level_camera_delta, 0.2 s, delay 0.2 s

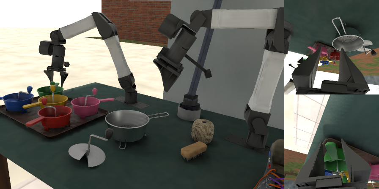R -426 346 1160, -9 96 -25, 99 11 8, 46. L 106 223 788, -47 88 11, -23 0 -97, 46. Camera 402, 2 31 95, 100 -6 0

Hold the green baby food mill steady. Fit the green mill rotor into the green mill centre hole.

R512451484510510511500 L500500500500500500500
